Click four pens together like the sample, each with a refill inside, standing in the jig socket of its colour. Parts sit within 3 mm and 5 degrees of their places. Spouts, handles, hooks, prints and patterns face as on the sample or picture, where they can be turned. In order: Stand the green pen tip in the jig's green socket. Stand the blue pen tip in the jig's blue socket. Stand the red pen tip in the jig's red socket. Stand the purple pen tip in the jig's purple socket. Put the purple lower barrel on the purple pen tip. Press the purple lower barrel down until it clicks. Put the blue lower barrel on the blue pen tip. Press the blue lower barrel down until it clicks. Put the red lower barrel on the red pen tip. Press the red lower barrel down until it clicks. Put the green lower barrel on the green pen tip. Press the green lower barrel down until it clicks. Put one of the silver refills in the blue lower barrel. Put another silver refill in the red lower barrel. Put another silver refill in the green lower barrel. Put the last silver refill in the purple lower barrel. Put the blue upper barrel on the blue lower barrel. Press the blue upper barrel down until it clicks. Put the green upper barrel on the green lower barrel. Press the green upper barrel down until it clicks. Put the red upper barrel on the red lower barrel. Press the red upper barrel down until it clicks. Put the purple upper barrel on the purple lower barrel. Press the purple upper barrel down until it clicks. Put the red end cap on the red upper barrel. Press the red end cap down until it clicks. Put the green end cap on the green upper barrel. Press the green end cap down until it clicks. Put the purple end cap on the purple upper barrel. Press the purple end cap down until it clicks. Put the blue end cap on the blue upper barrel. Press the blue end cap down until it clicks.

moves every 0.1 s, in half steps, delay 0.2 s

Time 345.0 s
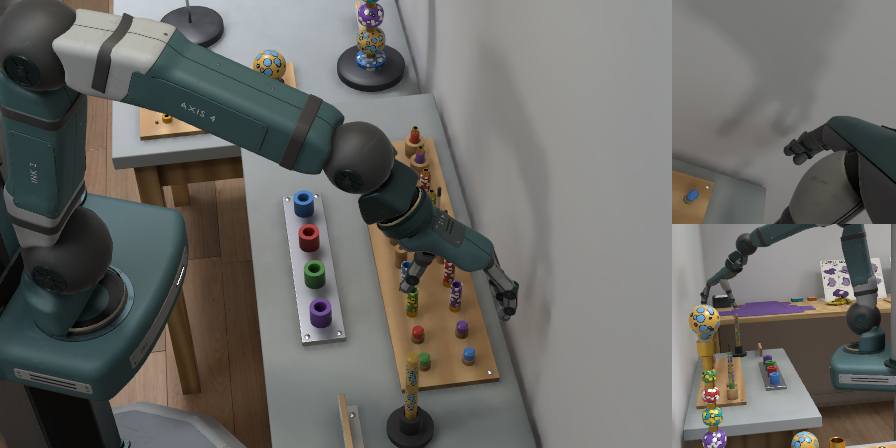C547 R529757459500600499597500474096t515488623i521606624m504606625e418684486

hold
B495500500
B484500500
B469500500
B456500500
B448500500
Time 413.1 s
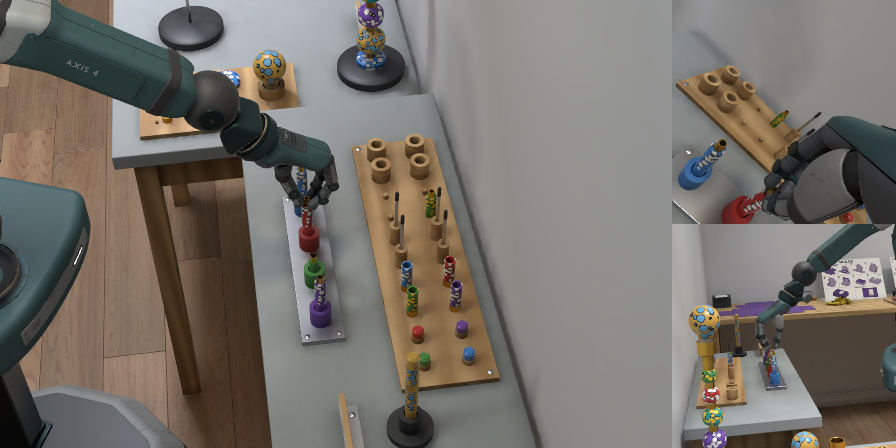C547 R482780522500600500599500517002t515539625i524556625m506556626e379684500

R500508500
R498514500
R496520500t500512496i498493498m500492496
R494526499t500513495i498492497
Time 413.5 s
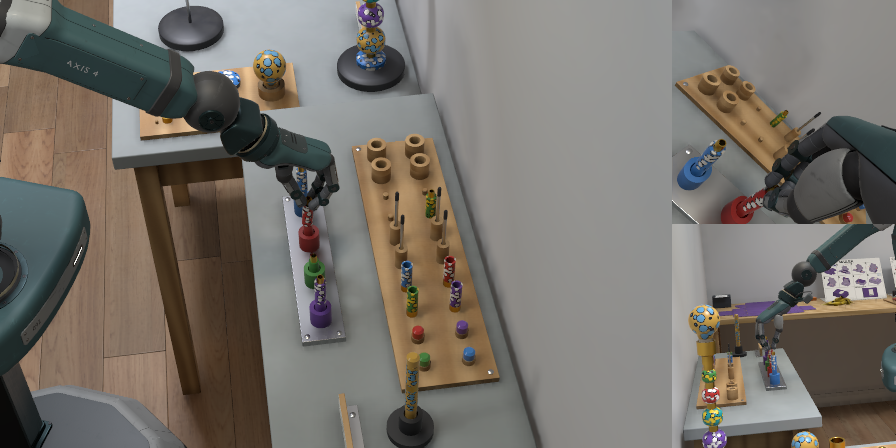C547 R482780522501600500599499517000t516541624i524557625m506555626e379684500

R494530499t501515494
R496534500i498493498
R496534500t502515495
R494534499
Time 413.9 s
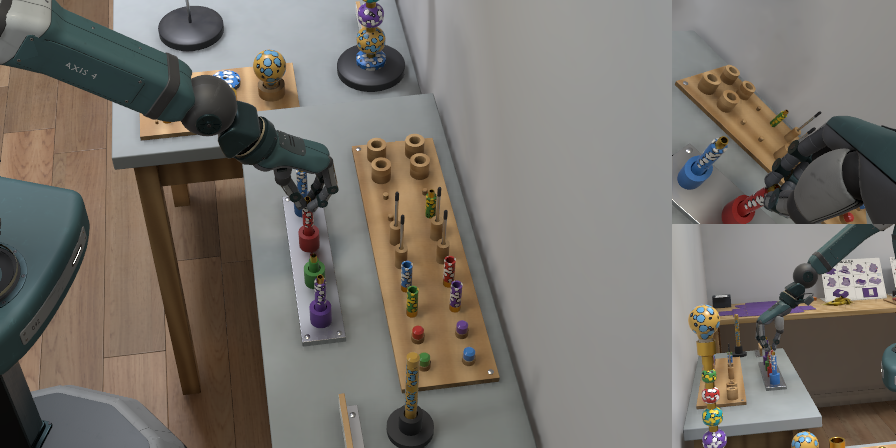C547 R482781522502600500599498517000t515541624i525556625m506554625e379684501

hold
hold
R496526500
R498518500
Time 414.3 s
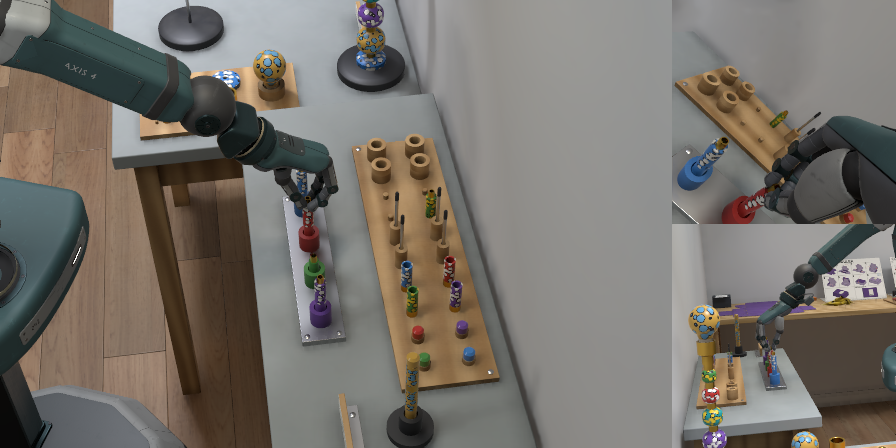C547 R482781522503600500598497517000t515541624i524556625m506554625e379684501

R500512500
R500504500
R500502500
R502498500t501511496i498494498m500494497
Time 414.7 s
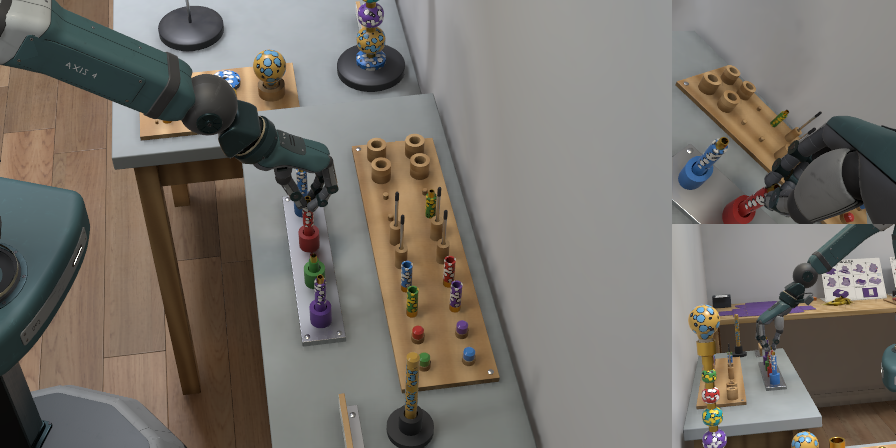C547 R482781522501600500599499517000t515541624i525557626m506555625e379684500

Rt500503499i499498499m500498499
Rt500499500i500501500m500501500
Rt500497500i500503500m500504500
Rt500495500i500504500m500506500
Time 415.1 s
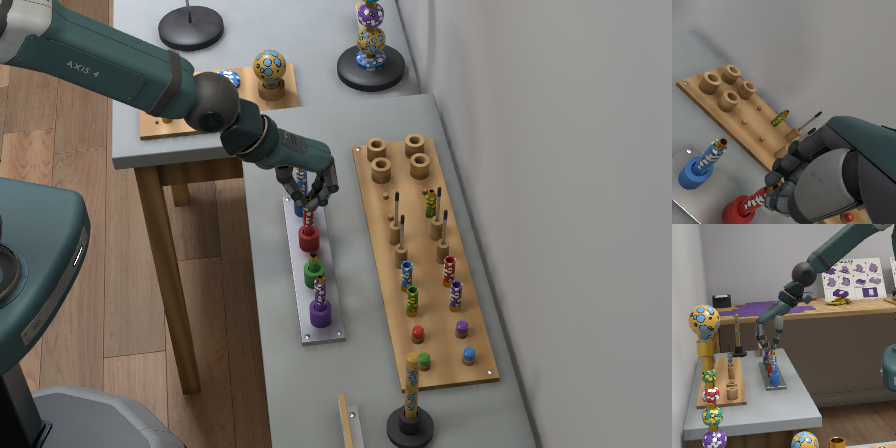C547 R482780522500600500599500517001t514541624i524558626m506555626e379684500

Rt501491500i499506500m500507500
Rt501493500i499503500m500504500
Ri499500500
R500498500t500496500i500501500m500503500
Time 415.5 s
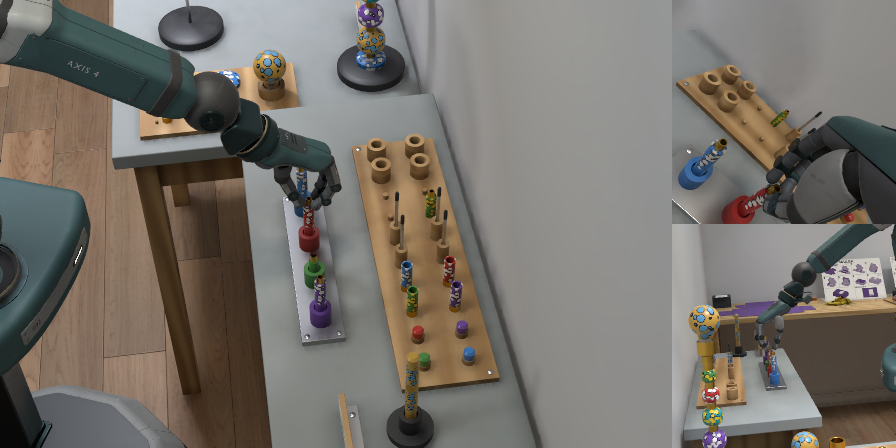C547 R482780522500600500599500517013t515534624i524563626m506561626e379684501

R500486500
R504474500
R521472506
R547476515
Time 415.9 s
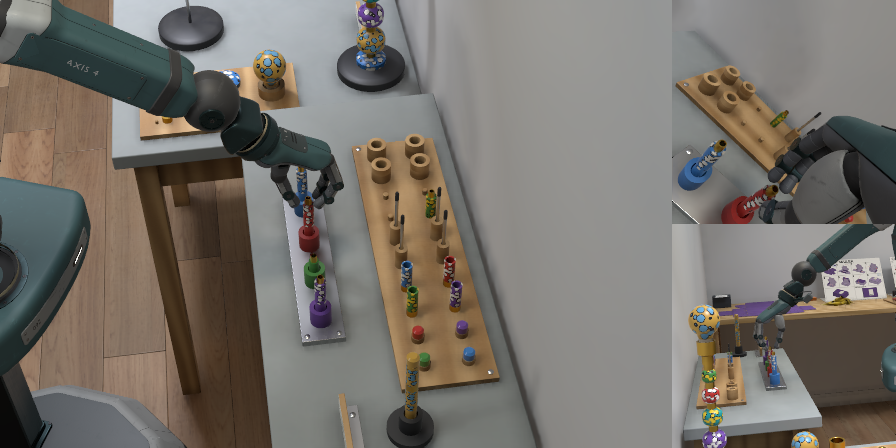C547 R483778522500600500599500517020t515530624i524564626m506564626e378684500

R574490525500498500500
R591502531500496500500
R599514533
R599522533500498500500
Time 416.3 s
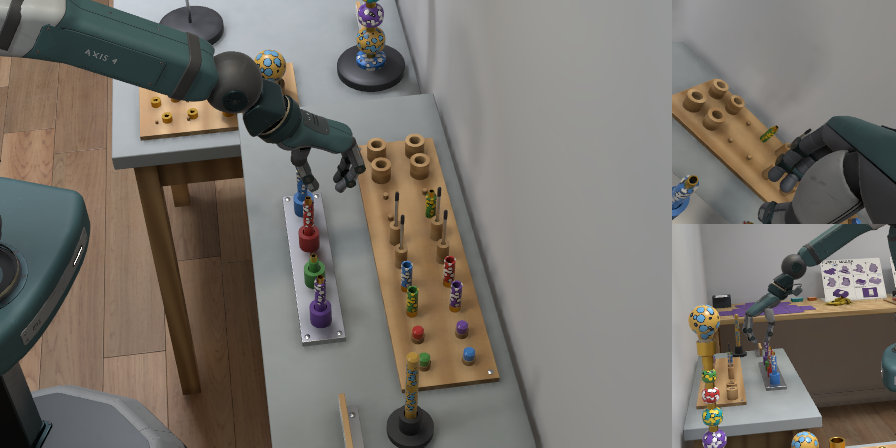C547 R495774526500600500598500518021t515529624i524565626m506565626e390687503

R597530531500498498500
R593536531500498498500
R577546527500498498500
R560556519
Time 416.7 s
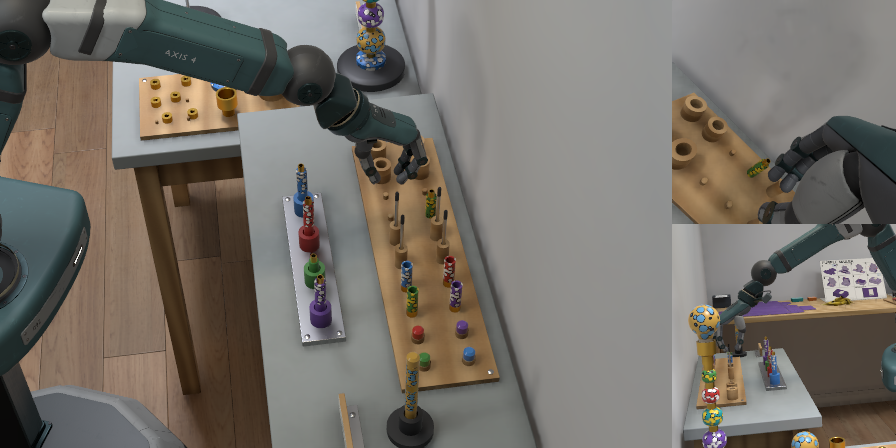C547 R516780533499600500598501520021t515529624i524565626m506565626e411696508

R533558510
R510554503
R500534502
R498514500
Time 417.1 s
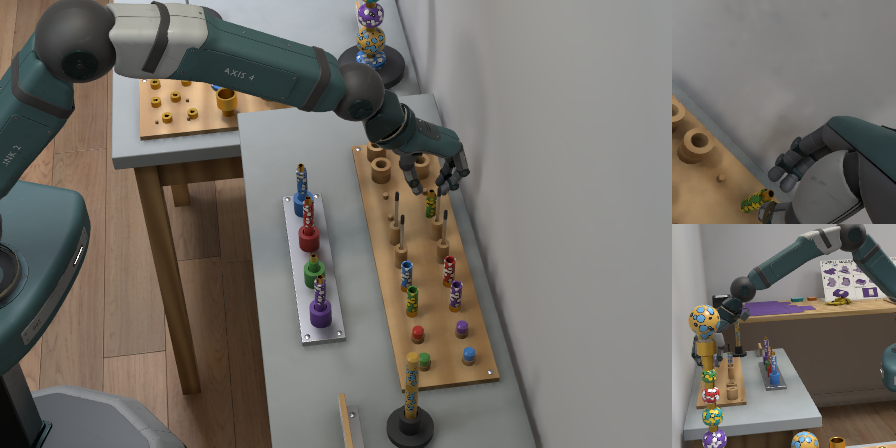C547 R527792537499600500598501521021t515529624i524565626m506565626e421703510

hold
hold
hold
Rt500505500i500493499m500494499
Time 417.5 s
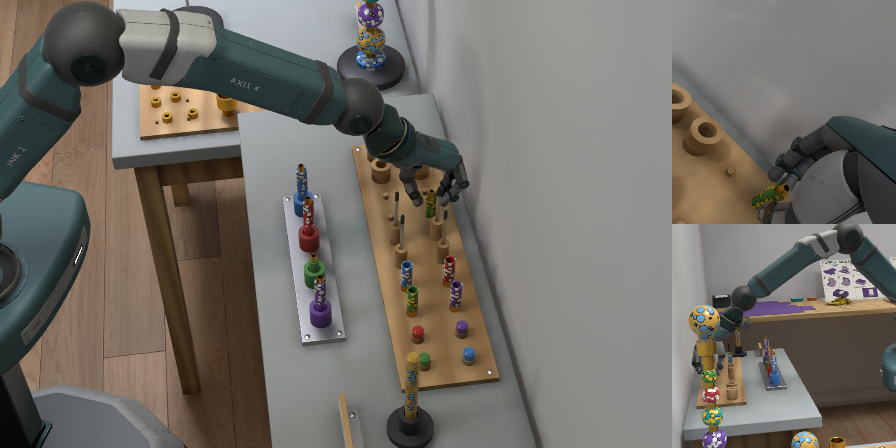C547 R527795537500600500598500521021t515529624i524565626m506565626e422703510

hold
Rt500505500i500494500m500495500
Rt500504500i500496500m500496500
Rt500499500i500495500m500496500
Rt500501500i500499500m500499500
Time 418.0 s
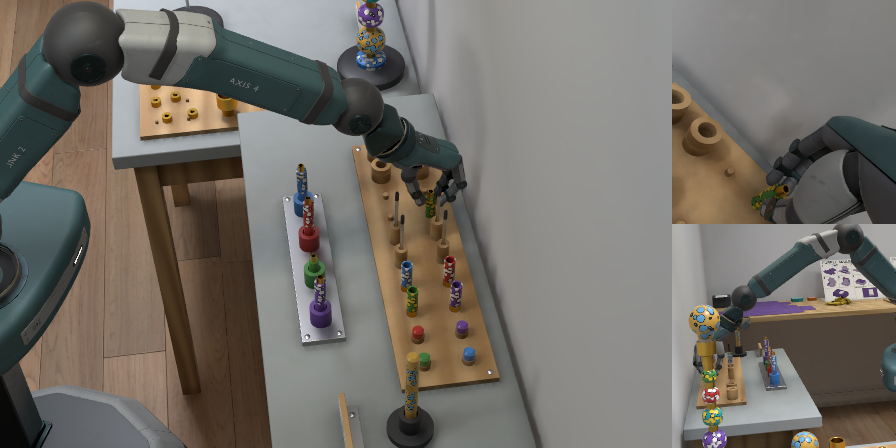C547 R527795537500600500598500521011t515534624i524558626m506559625e422703510

Rt501506498i499498499m500499499
Rt501512496i499497498m500498498
R500498500t501513496i499495498m500495498
R500490500t501511497
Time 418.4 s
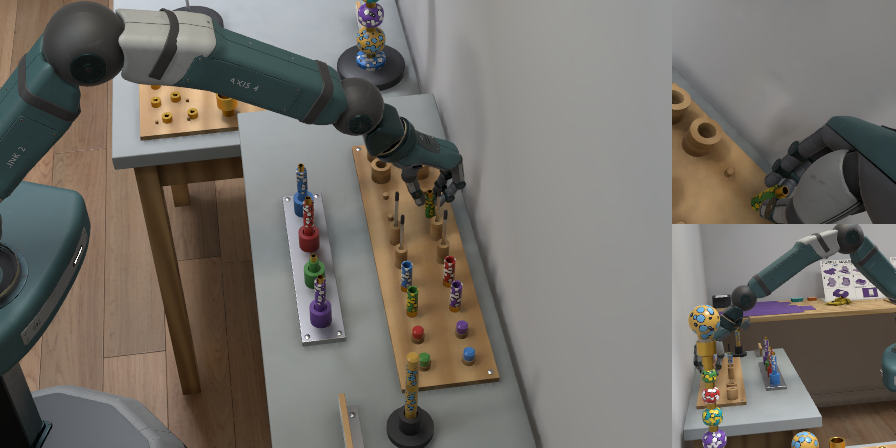C547 R527795537500600500598500521009t515534624i524557626m506558625e422703510

R500476500i499494498m499494498
R496450498
R493426495i498494498
R481412486
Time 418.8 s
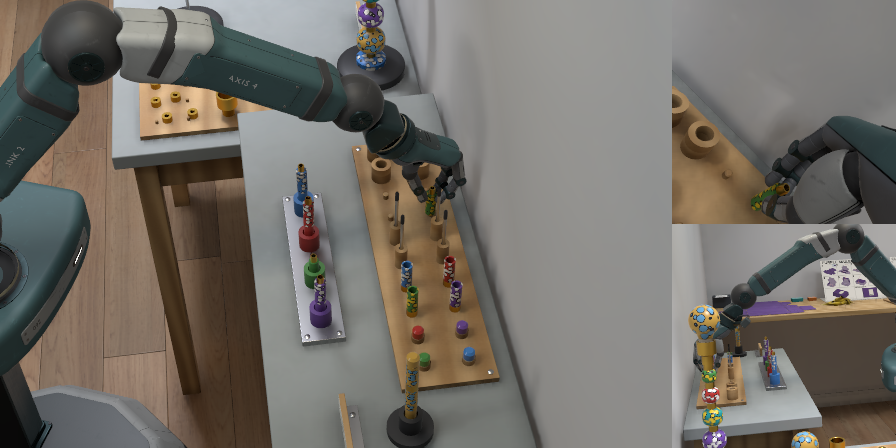C547 R527791537500600500598500521007t515536624i524557625m506558625e420702510

R468410476500502500500
R452422462500506500500
R437438451500508500500
R426462443500508502500
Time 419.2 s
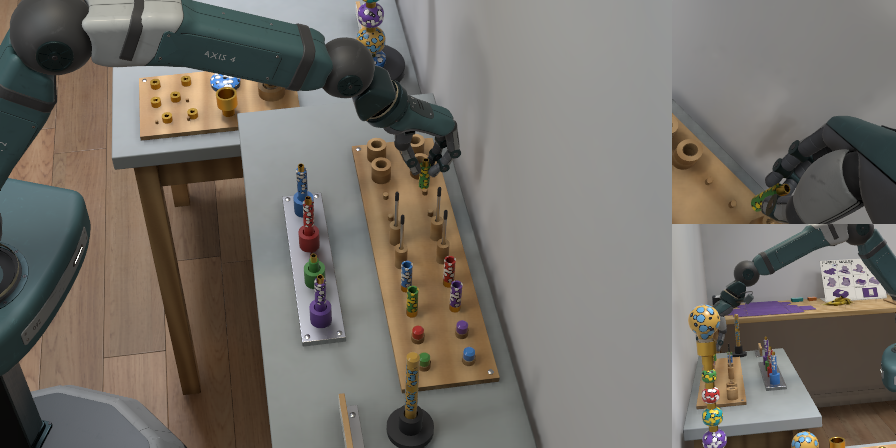C547 R521772533501600500598500520007t515536624i524557625m506558625e408694506

R420484439500510502500
R419504436500510502500
R419520436500510502500
R421532437500512502500
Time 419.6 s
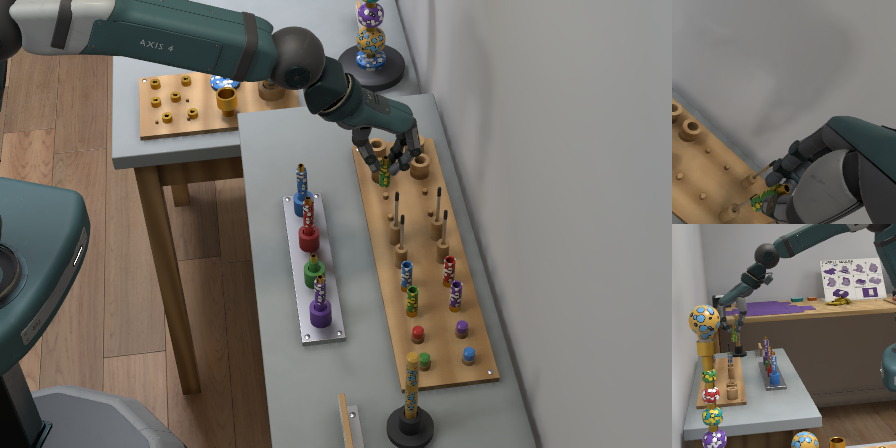C547 R505765521500600500599499513007t515536624i524557625m506558625e391687501

R428542441500512500500
R443546453500508500500
R462544465498506502500
R482532480
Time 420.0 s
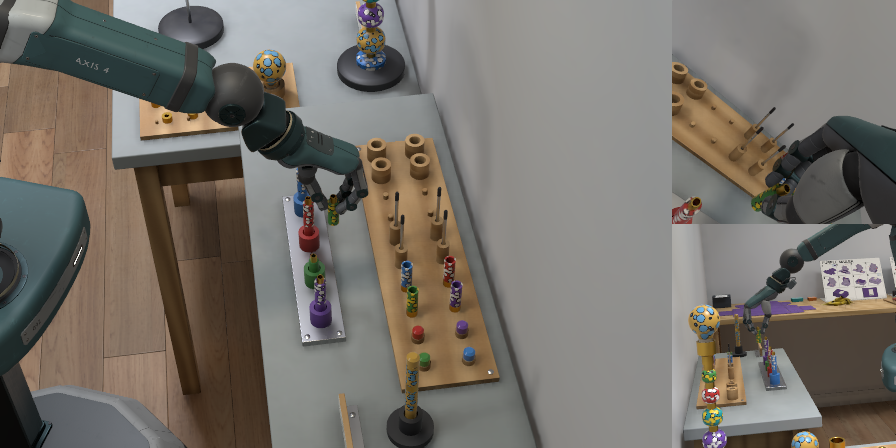C547 R488773508501600501600499504007t515536624i524557625m506558625e378684499

R495518493
R498508498
R500504498
R500502500
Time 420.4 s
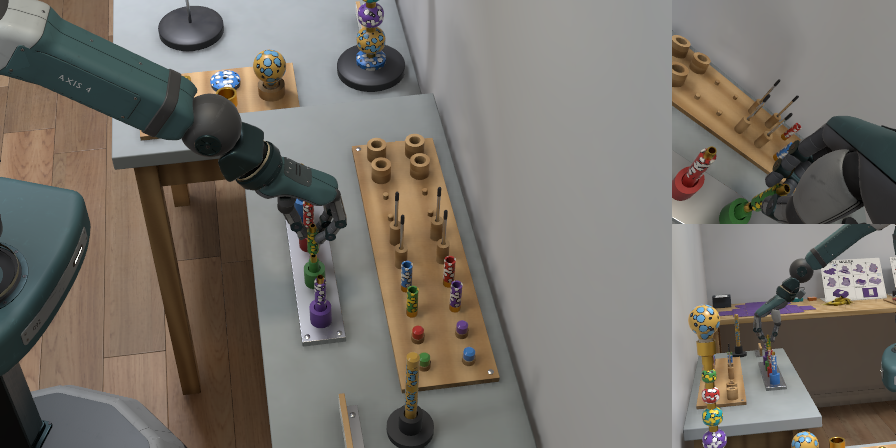C547 R485779505500600500600500502007t515536624i524557625m506558625e378684499

hold
R500500500
hold
hold
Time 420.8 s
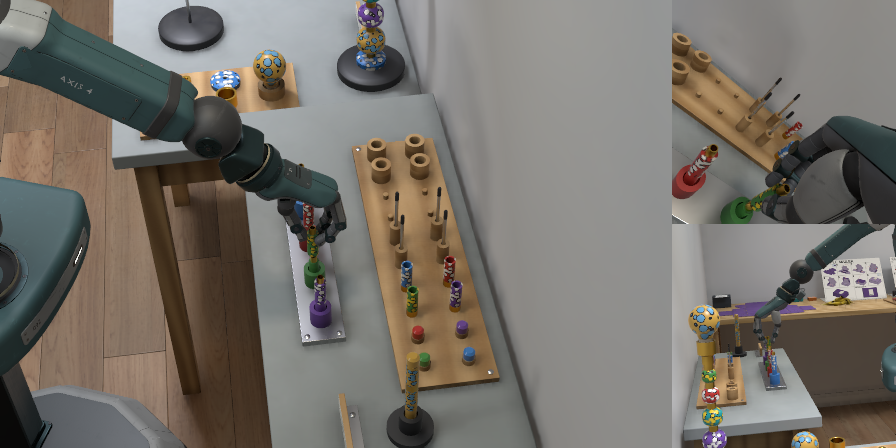C547 R485779505500600500600500502007t515536624i524557625m506558625e379684499

R500506500
R500510502
R502512502
R502514500
R500514500
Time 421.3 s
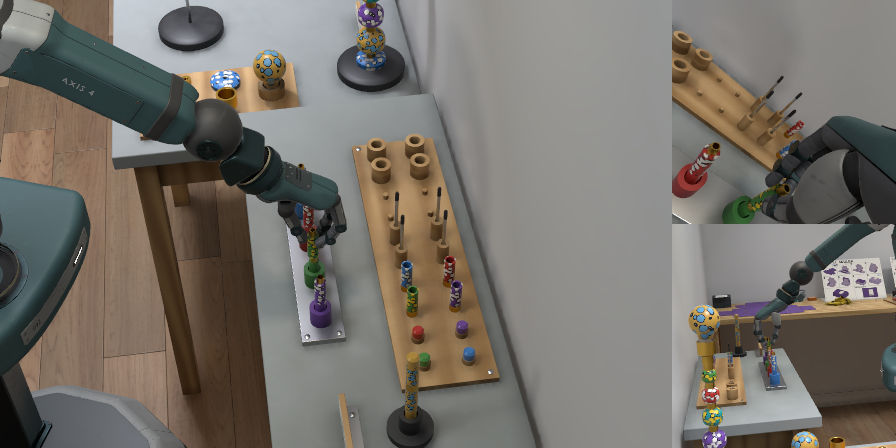C547 R485781505500600500600500502007t515536624i524557625m506558625e380684499

R498512500t500510497
hold
hold
Rt500507498i499496499m500496498
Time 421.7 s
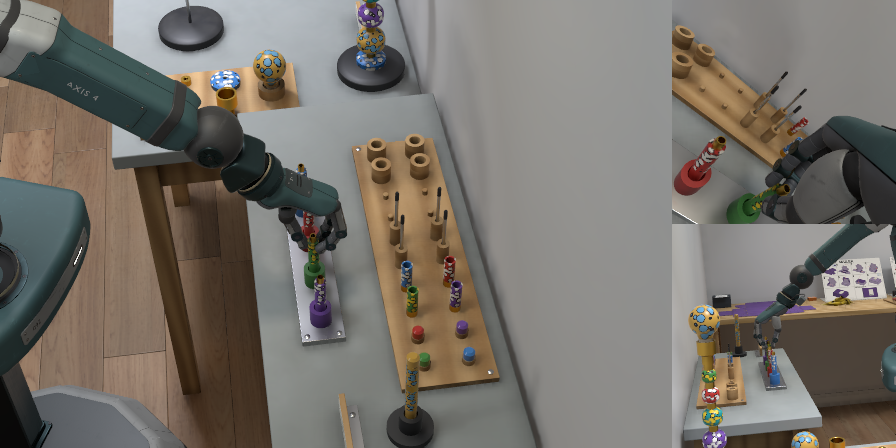C547 R485783505500600500600500502007t515536624i524557625m506558625e381684499

R500502500t500503499i500499499m500499499
Rt500499500i500501500m500501500
Rt500497500i500503500m500503500
Ri500503500
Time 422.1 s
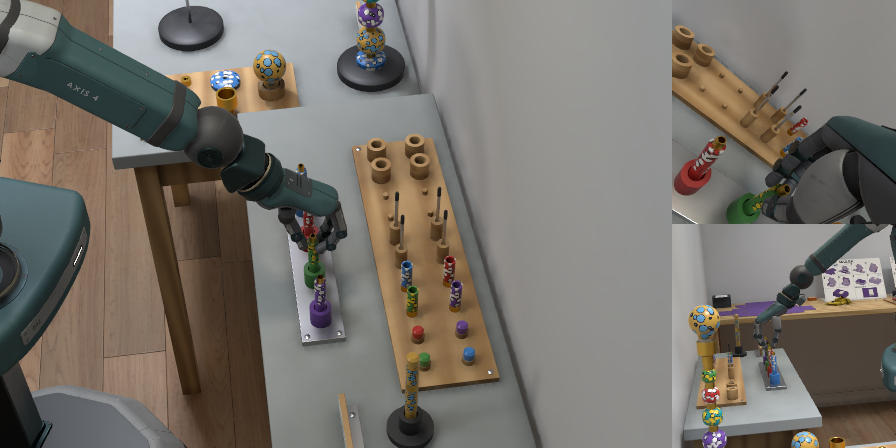C547 R485783505500600500600500502009t514534624i524558625m506559625e381684499

Rm500502500
R500498500i500502500
R500490500t501500500
R500484500
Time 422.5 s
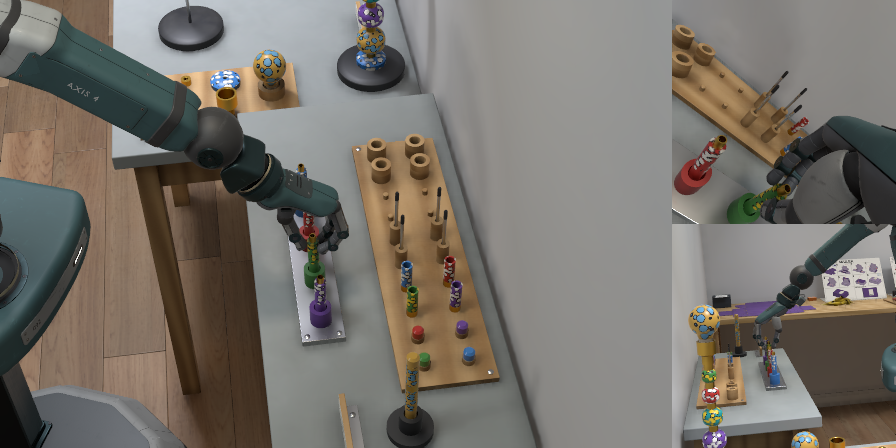C547 R485784505500600500600500502014t514532624i524561625m506561625e381684499

R500484498m501501500
R500486498
R500492500
hold
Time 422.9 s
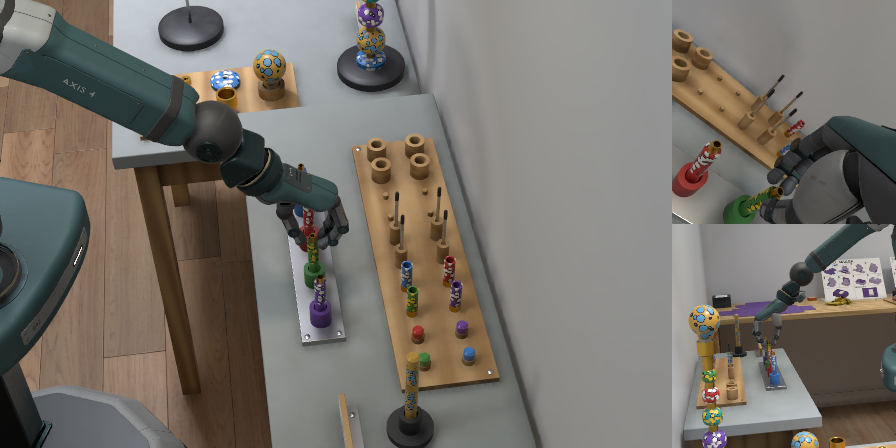C547 R485780505500600500600500502014t515532624i524561625m506562625e379684499

R500500500
Rt500504500i500495500m500495500
hold
Rt500504500i500495500m500495500
Rt500504500i500495500m500495500
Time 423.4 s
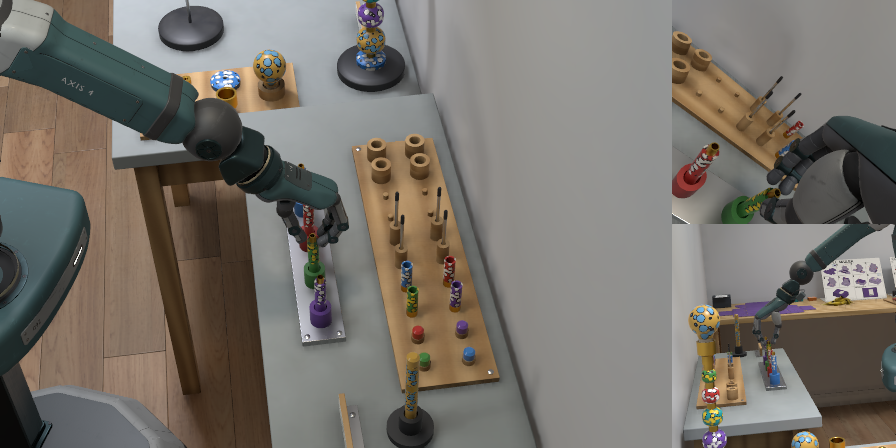C547 R485780505500600500600500502009t515535624i524558625m507559625e379684499

Rt500504500i500495500m500495500
Rt500499500i500495500m500499500
Rt500505498i499498499m499498498
Rt501511496i499497498m499495497
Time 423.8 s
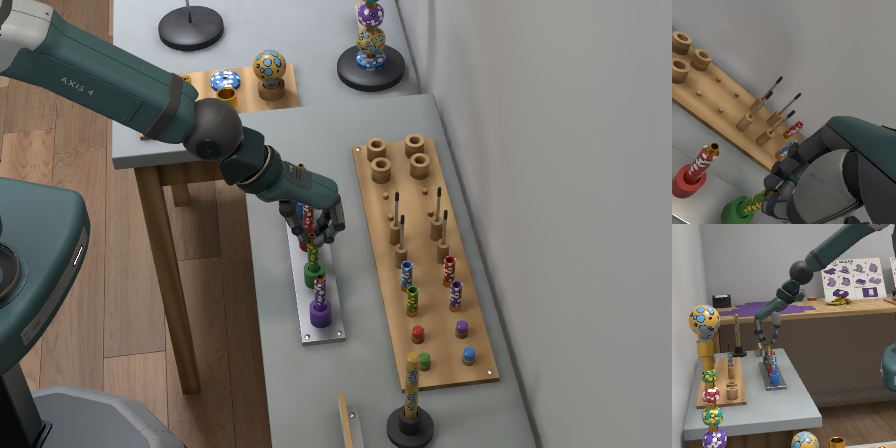C547 R485780505500600500600500502004t515536625i524554626m507555626e379684499

R500500500t502514495i499497498m499494497
Rt501510497m500495498
R498504500m500494497
R498510500
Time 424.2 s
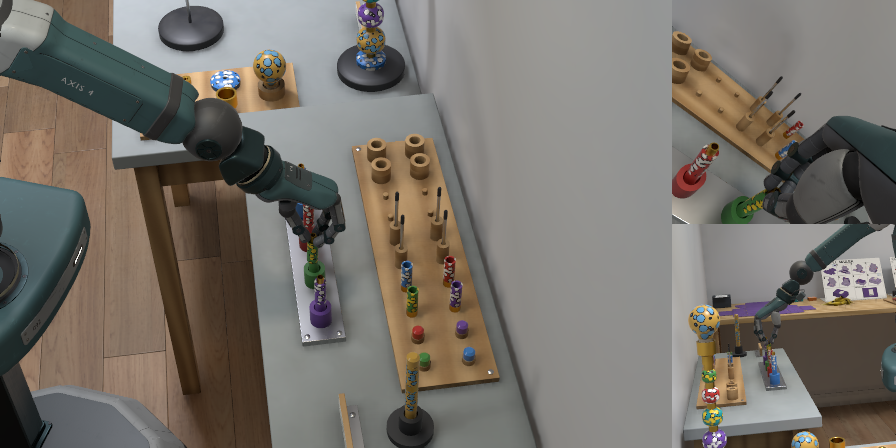C547 R485780505500600500600500502001t516539623i524554625m506556626e379684499

R498516500i498495498
R496522500t501511497m500493497
R494528501t501512496i498494498
R494532501t501514495m500493497
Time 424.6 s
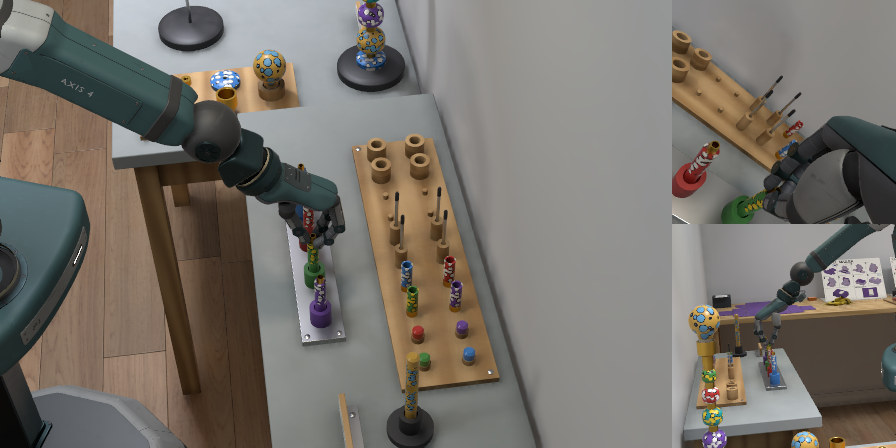C547 R485781505501600500600499502001t515538624i524553625m506555625e379684499

R496534500
Ri499495498
hold
hold
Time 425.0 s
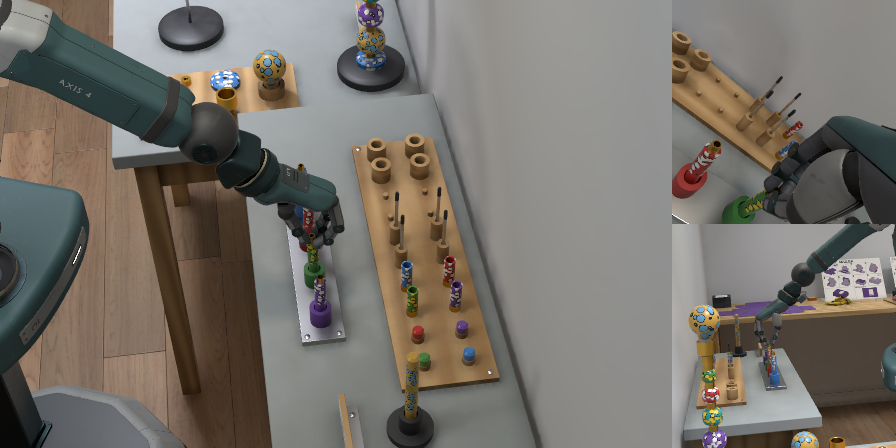C547 R485781505502600500600498502001t515538624i524552624m506555625e380684499

R496524500
R498516500
R500510500
R500504500
R500500500
R500498500t501510497i498496499m499494497
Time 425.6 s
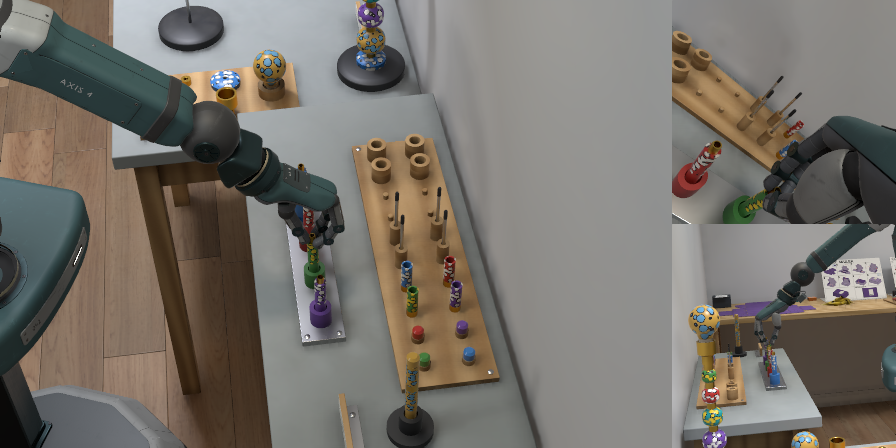C547 R485781505501600500600499502001t515539624i524553625m507556626e379684499

R500498500t500503499i499498499m500498499
Rt500499500i500501500m500501500
Rt500496500i501503500m500503500
Rt500495500i500505500m500505500
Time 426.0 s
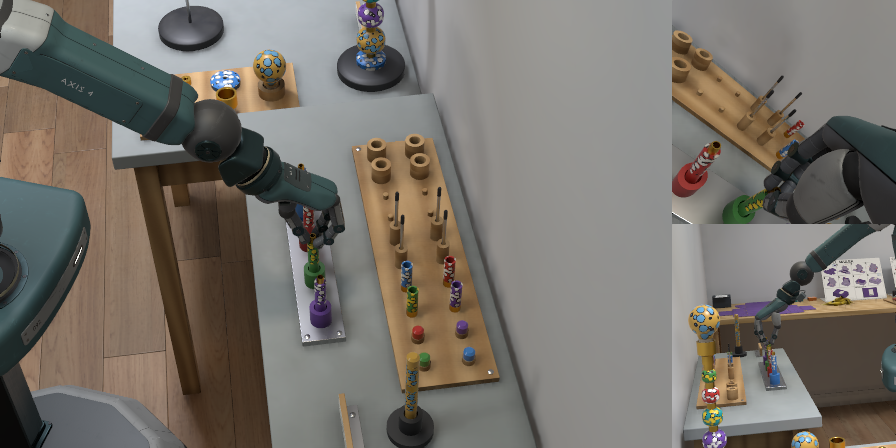C547 R485780505500600500600500502002t515538624i524554625m506556626e379684499

hold
Ri500504500m500503500
Ri500503500
R500498500t500495500i500507500m500505499
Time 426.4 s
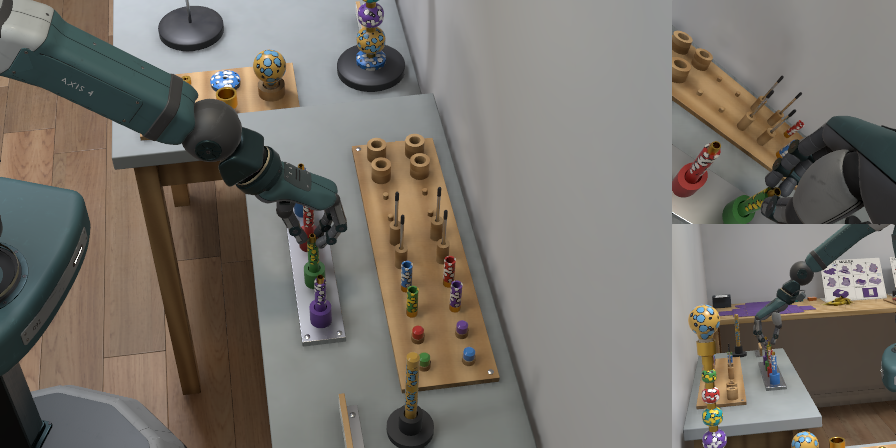C547 R485780505500600500600500502011t515533624i524558625m506561626e379684499

R500488500
R500476500
R500474500m500501500
R500476500
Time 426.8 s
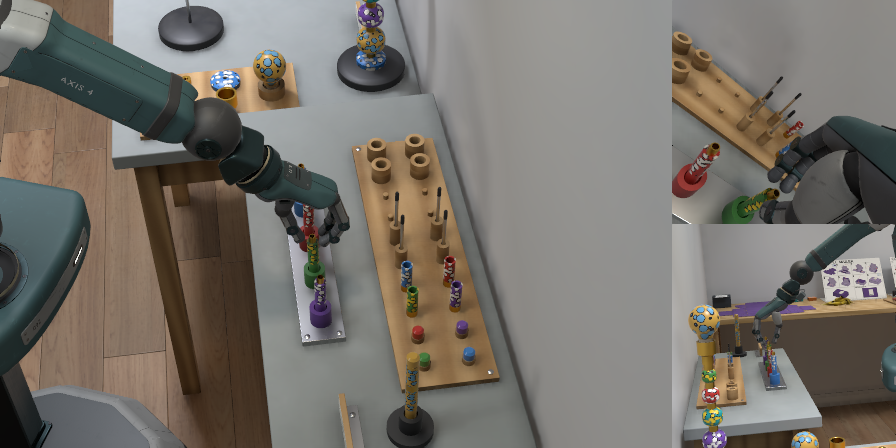C547 R485779505500600500600500502021t515529624i524565625m506565625e378684499

R500484500
hold
hold
hold
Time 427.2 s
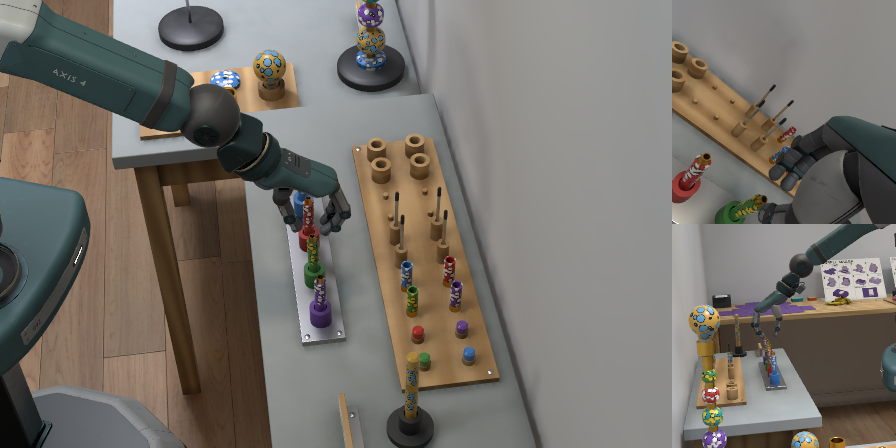C547 R485774505500600500600500502023t515528624i524566625m506566625e376684499

Rt501498501i500502501m500499500
Rt500490502i498512503m499493496
Rt500476502i497526502m499481478
Rt500467500i495533499m499480461
Rt501469497i493528496m502486461
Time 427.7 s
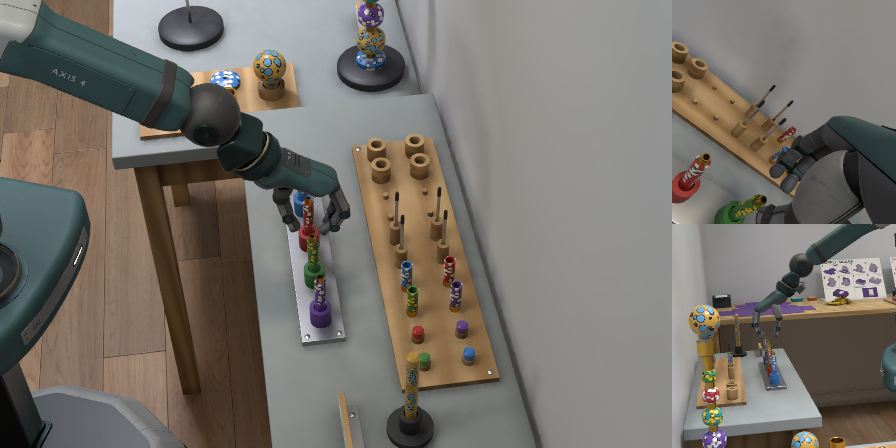C547 R485774505500600500600500502034t515519626i523578628m504557618e376684499

Rm501495474
Rt500491498
Rm500500494
Rm500501496
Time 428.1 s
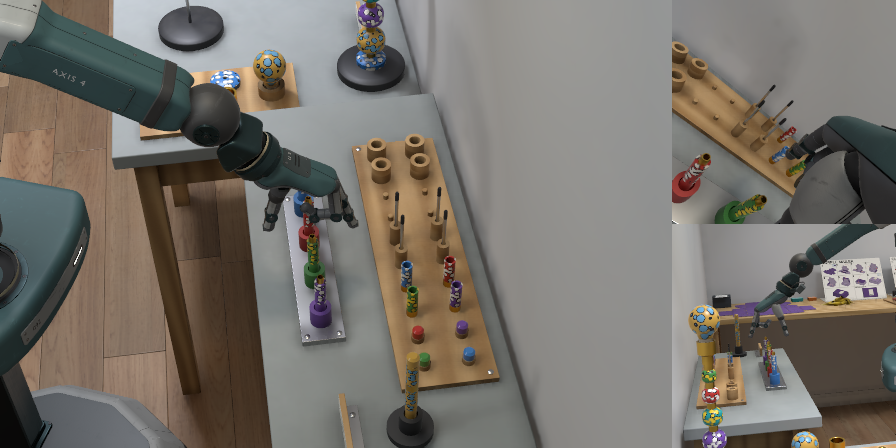C547 R485774505500600500600500502070t515489623i516604624m506543578e376684499

Rt500513501i499491501
R500496500500500498500t500516501i499487501
R502492500501500494500t500515501i500488501
R504490502501500494500t500512500i500494499
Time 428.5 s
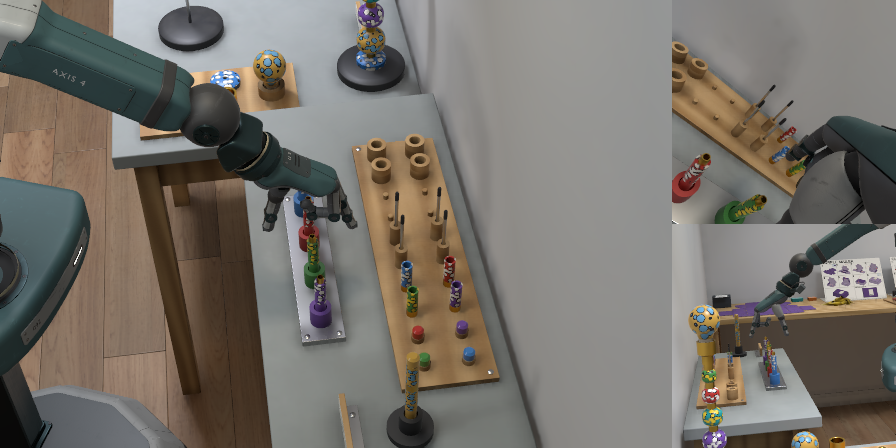C547 R485774505501600500600499502057t515498624i515596627m506544574e376684499

R506490505501500494500t500513500i500493499
R509490505501498494500t500513500i500491499
R511490507501498494500t500511500i500490500
R515490510501498494500t500509500i500488500
